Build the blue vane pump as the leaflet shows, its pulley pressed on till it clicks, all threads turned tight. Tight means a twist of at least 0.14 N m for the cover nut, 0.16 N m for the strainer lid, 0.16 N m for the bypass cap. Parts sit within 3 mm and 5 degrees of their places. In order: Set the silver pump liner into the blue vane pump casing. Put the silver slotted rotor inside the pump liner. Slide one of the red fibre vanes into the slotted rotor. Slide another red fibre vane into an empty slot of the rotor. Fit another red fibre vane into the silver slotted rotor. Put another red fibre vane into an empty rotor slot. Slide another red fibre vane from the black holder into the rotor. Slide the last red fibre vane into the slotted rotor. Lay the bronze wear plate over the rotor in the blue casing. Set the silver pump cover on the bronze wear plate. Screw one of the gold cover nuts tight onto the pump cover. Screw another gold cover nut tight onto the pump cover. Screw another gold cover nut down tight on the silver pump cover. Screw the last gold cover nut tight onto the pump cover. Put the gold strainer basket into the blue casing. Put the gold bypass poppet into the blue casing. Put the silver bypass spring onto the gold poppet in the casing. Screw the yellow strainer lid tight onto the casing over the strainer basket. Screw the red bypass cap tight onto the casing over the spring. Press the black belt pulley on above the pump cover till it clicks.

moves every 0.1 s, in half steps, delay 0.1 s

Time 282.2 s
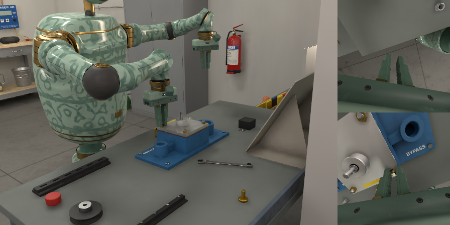C518 R492598528499600499413499450012e457543466 L541568635500600499404500472013e502529694

R500498500500596500500
R500498500500568500500
R500498500500546500500
R500498500500540500500
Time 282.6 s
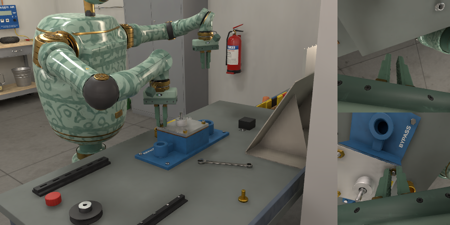C518 R492598528499600499401499515012e456550467 L541568635500600499404500472013e502529694

R500498500498540499500
R500498500500540497500
R500498500501532498500
hold
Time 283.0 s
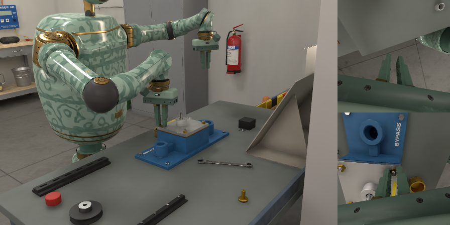C518 R492598528500600499409500542013e456552467 L541568635500600499404500472013e502529694

R500498500500506500500
hold
hold
R500498500500502500510
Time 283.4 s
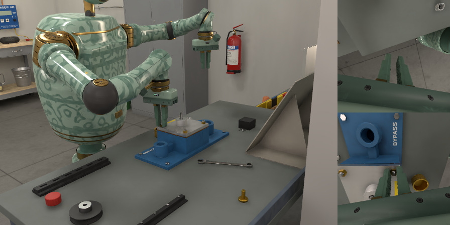C518 R492598528499600499412500548013e455553467 L541568635500600499404500472013e502529694

hold
hold
hold
R499494502
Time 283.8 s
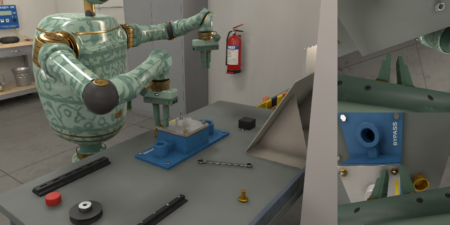C518 R492598528499600499413500548023e455553467 L541568635500600499404500472013e502529694

R500488500
R498478499
R498466496
R494460475 L493502492
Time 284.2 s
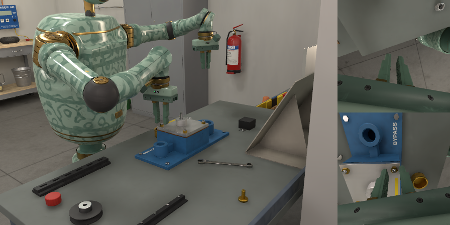C518 R492594528499600499413500548023e456551467 L541568635500600499404500472013e502529694

R489462443 L483510476
R483464418 L467520454501500498540
R481466407 L453528433501498498540
R481466404 L446536420500498500540
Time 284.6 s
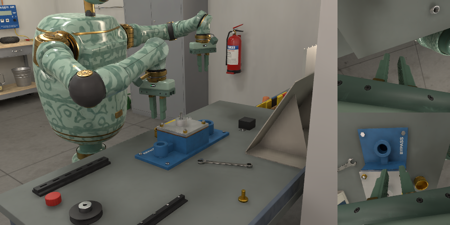C518 R489586515499600500413500549023e449545460 L537571628501600500404501472034e504530693

R481466404 L444538416499498502519
R481466404 L442538415
R481466404 L443536417500498500500
R481466404499498502500 L443536417
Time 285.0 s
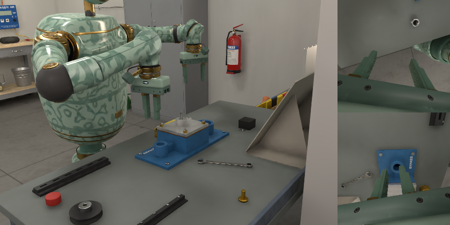C518 R485579495499600500413499548023e433538451 L525579611501600500404501470068e512533683

R481466404 L441536416
R481468407 L443536417499498502500
R482468412 L443536417
R484474429 L444538416
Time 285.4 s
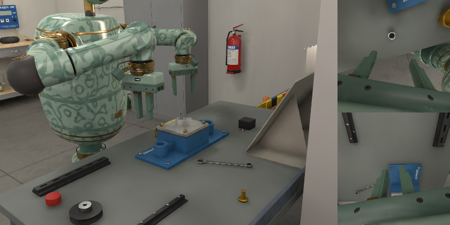C518 R481572475499600500412499548023e419532447 L513587593500600501405500469068e520536667

R490482451 L444538416498498499500e519532404
R495490474 L444536419e511534402
L444536419e503532401
R498498499 L446536420e498530402
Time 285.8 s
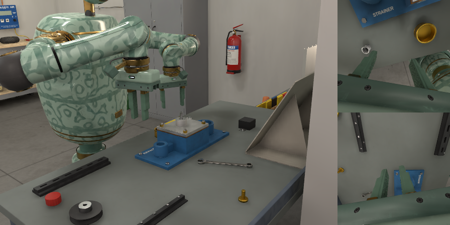C518 R480569466499600500412499548023e413530446 L501595575501600501405501468068e525542646

L449534422499498502500e491528407
L456528436e488524425
L469520455
L483510476
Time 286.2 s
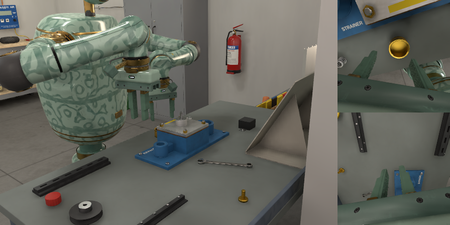C518 R480569466499600500412499548023e413530446 L492602562500600501406500467068e523547626

hold
L501500498
hold
hold
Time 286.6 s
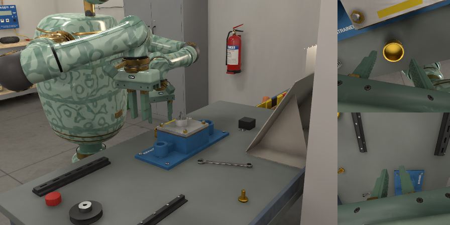C518 R480569466499600500412499548023e413530446 L489603559500600500406500467068e522549623

hold
L499516502
L499530502
L500534500
L500530500
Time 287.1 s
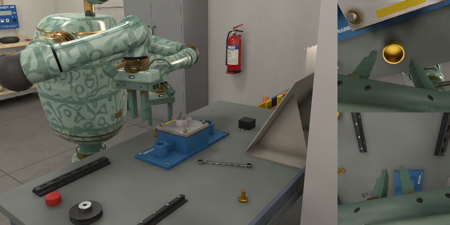C518 R480569466499600500412499548023e413530446 L490606559500600500406500467068e522551623

L500522500
L499514502
L499506502
hold
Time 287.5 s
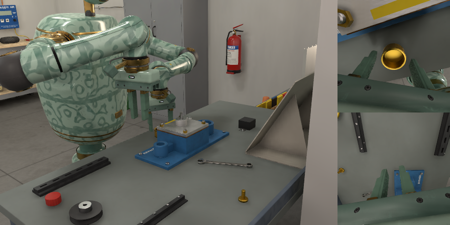C518 R480569466499600500412499548023e413530446 L490611558500600500406500467068e521555624

hold
L500500500498500499477
hold
hold
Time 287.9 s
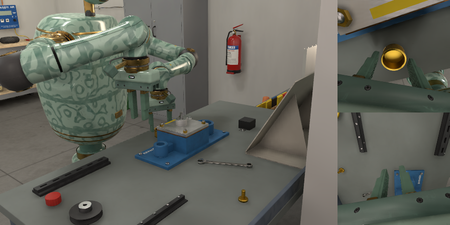C518 R480569466499600500412499548023e413530446 L490612558500600499406500467050e521555624

hold
hold
L499498502500500500492
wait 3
L498486499
L500470500
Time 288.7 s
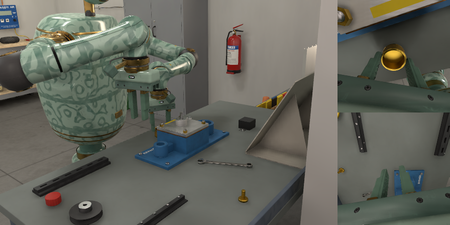C518 R480569466499600500412499548023e413530446 L490612559500600499406500467050e521555624

L503450500e509466495
L507434501e511454496
L520424498e513444500
L534422496e514440505
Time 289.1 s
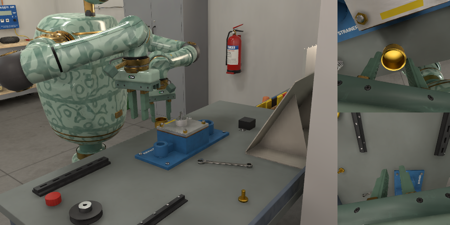C518 R480569466499600500412499548023e413530446 L491600558501600499406500467050e523548624

L548420497e511438509
L558424497e509444512
L575448495e506468515
L587480492e503496515
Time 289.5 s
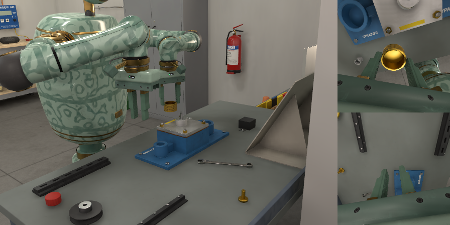C518 R480569466499600500412499548023e413530446 L500586558500600499406500467050e525536626

L596508491e500518510
L593524494e498530506
L583536494
L573542494
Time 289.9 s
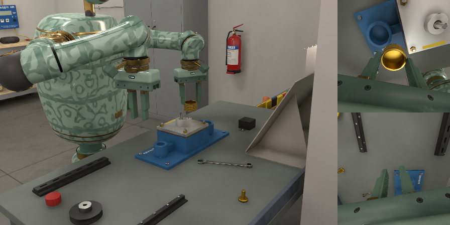C518 R480569466499600500412499548023e413530446 L521586556500600500406500467050e525538628

L552536495
L532524497
L516510499
hold
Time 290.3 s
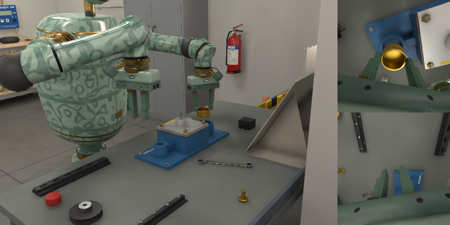C518 R480569466499600500412499548023e413530446 L531592555500600499406500467050e524543627

hold
hold
L497506500
L497512500
L500520500
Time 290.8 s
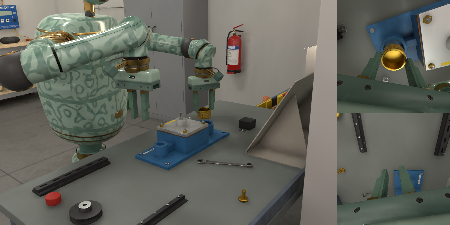C518 R480569466499600500412499548023e413530446 L532593555501600499406500467050e524544627

L500526500
L500530500
L497530500
L498528499
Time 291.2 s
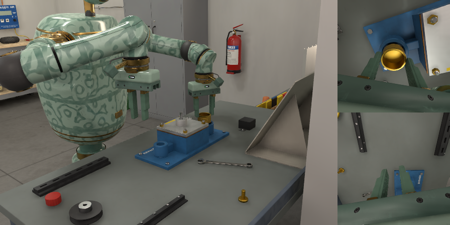C518 R480569466499600500412499548023e413530446 L532597555500600499406500467050e523547627

L500524500
L499518502502500501500
L499510502
hold
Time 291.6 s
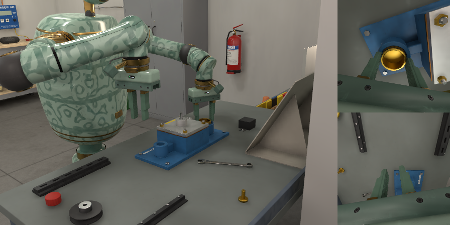C518 R480569466499600500412499548023e413530446 L532604554500600500406500467050e523551627

hold
hold
L500500500500500500510
hold
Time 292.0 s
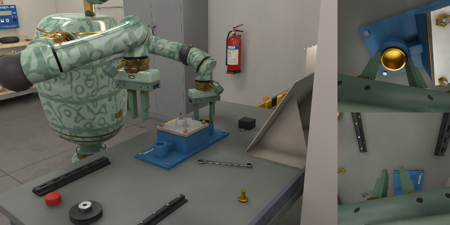C518 R480569466499600500412499548023e413530446 L532604554500600500406500467051e522551626

hold
hold
L499494502
L499486502
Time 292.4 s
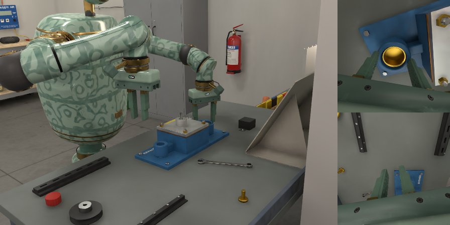C518 R480569466499600500412499548023e413530446 L532604554500600500406500467060e522551626

L501476508
L502466524
L505458549e509480550
L510458579e508480577
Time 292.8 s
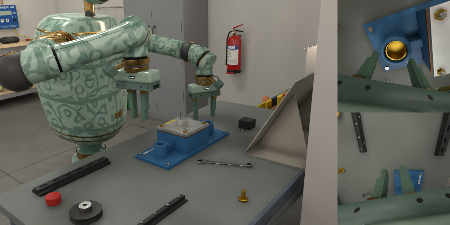C518 R480569466499600500412499548023e413530446 L532599558500600500406500467060e524548629

L512460595e504478592
L511460603
L511460603
L511460603
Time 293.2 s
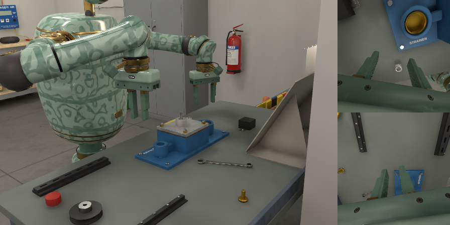C518 R480569466499600500412499548023e413530446 L534590578500600500406500467060e524543647

L511460603
L511460603500500500500
L511460603
L511460603
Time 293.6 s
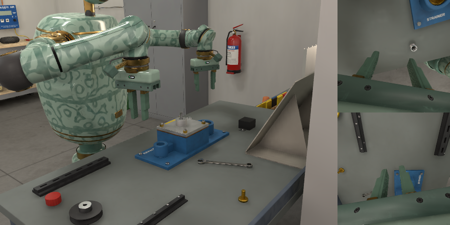C518 R480569466499600500412499548023e413530446 L537583596501600499406500467060e520537667

L511460603
L511462603
L511462600
L510462594
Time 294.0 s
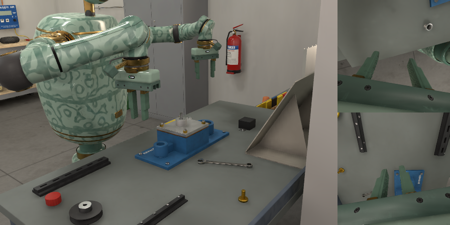C518 R480569466499600500412499548023e413530446 L539575618501600499406500467060e511532684

L510468579
L507478556
L504488531
hold
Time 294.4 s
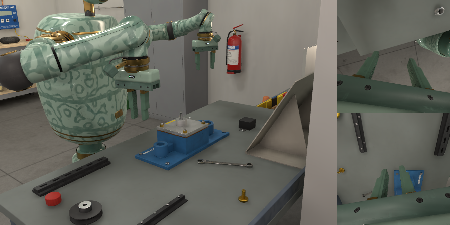C518 R480569466499600500412499548023e413530446 L541568635501600499406500467060e502529694

hold
L500500500
hold
B500498504
B498493517
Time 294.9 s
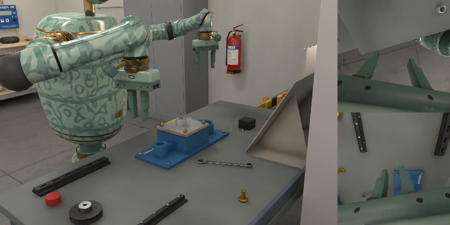C518 R480569466499600500412499548023e413530446 L541568635501600500406500467060e502529694

B497485534
B496477550
B495472561
L498498499 B495469567
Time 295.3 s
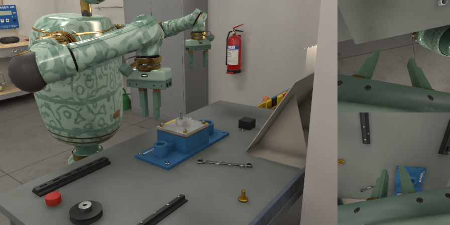C518 R489569468499600500407499538023e422530442 L531568643501600500410500457060e489529697

B495470567
B496473560
B496479547
B497486531
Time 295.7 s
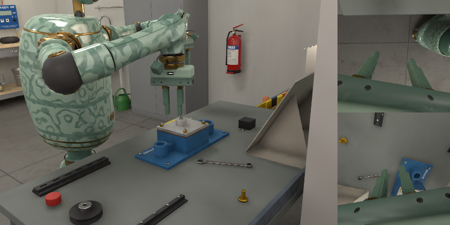C518 R504569473499600500402499520023e444530435 L513568653501600500419501441060e461529699

B499494514
hold
hold
hold
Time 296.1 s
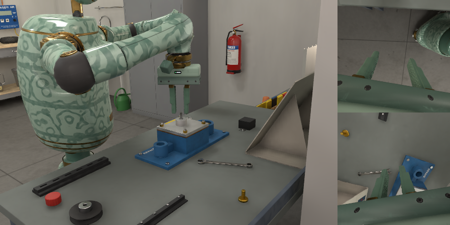C518 R507569475499600499401499516023e451530434 L509568655501600500422500438060e452529698

hold
R510510490500498500500
R524524478500498500504
R542540462500496500500
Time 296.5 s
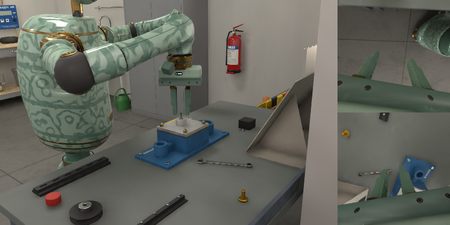C518 R508570474499600500401499516023e451530434 L509568655501600500422500438060e453529698

R555550449500494500500
R561556444500492500500
R563558445500492497500
R564558444500492497500
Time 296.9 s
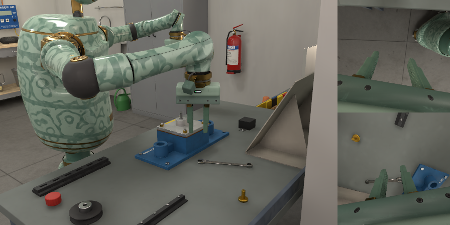C518 R518580464498600500401498512027e454533436 L509568655501600500422500438060e453529698

R563558442498494499500
R563558442498494499500
R563558445500492497500
R561554448500492497500
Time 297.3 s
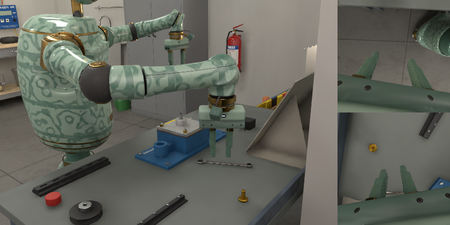C518 R532592452498600500400498507027e462537441 L509568655501600500422500438060e453529698

R552550452498494499500
R538538464
R524522478497498498500
R513508490
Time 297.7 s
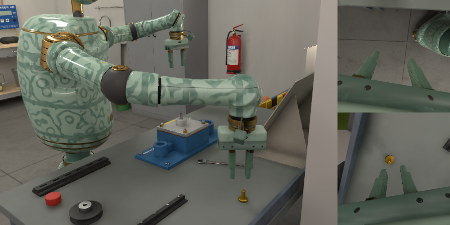C518 R543603442498600500400498502027e472541449 L509568655501600500422500438060e453529698

hold
hold
hold
R501516498
R503530500
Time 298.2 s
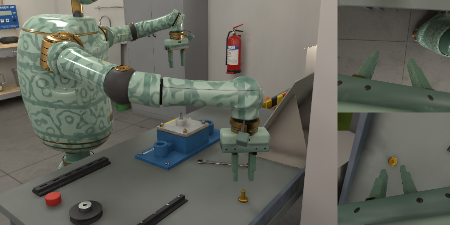C518 R544604441499600499400499502027e474542451 L509568655501600500422500438060e453529698

R503536500
R501532498
R500524500
R499514502
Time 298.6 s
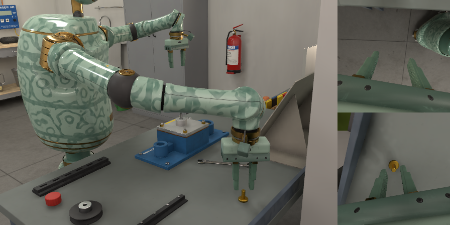C518 R545610441499600499400499502027e475545453 L509568655501600500422500438060e453529698

hold
hold
hold
R500498500501498498480
hold
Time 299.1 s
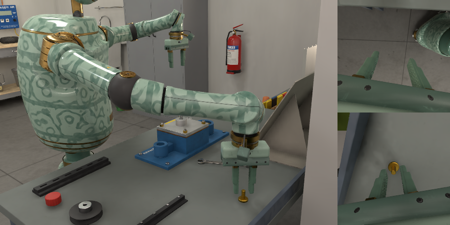C518 R545613441499600499400499502027e475546453 L509568655501600500422500438060e453529698

R500500500500500500500
R500500500500500500497
hold
hold
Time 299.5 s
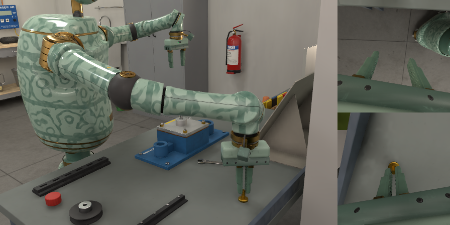C518 R545612441500600499400500501008e475546454 L509568655501600500422500438060e453529698

hold
hold
hold
R498500499
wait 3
R500486500
R499468502
R495448506
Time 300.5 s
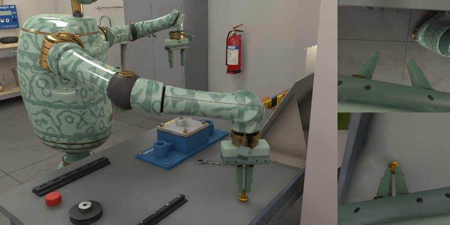C518 R545611441500600499400500501008e475545453 L509568655501600500422500438060e453529698

R486440515500498500500
R469450534500492500500
R453468554502486501500
R439482572502484501500
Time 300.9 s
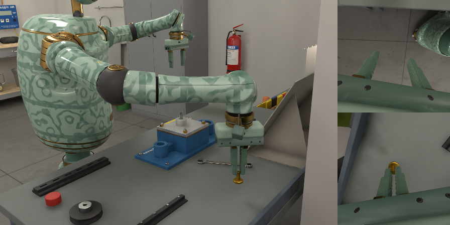C518 R542601445500600499400500499008e470541447 L509568655501600500422500438060e453529698

R433488582500482500500
R428490586500480500500
R428490586502480501500
R429490584502480501500
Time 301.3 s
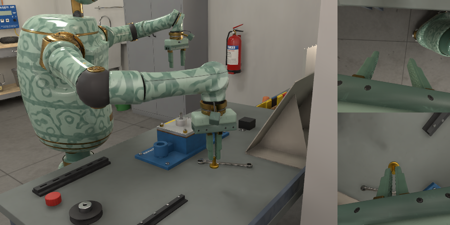C518 R529598461500600499401500486008e460540440 L509568655501600500422500438060e453529698

R431492586502480501500
R428492586500482503500
R428492586500482503500
R428492586502480501500
